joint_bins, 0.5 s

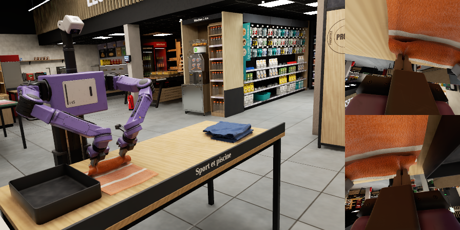R joints 85 25 63 82 -27 -100 80, 391 -106 878, -62 2 -79, -2 -100 -1, 5. L joints 86 15 61 76 -24 -99 79, 395 62 878, -61 1 -79, -2 -100 0, 5. Torso joints 830. Base. Camera 1599 -706 1361, -70 68 -20, 71 71 -7

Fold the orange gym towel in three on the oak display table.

109 109 129 84 139 112 114 19 107 108 127 78 142 108 113 17 129 128 128 128
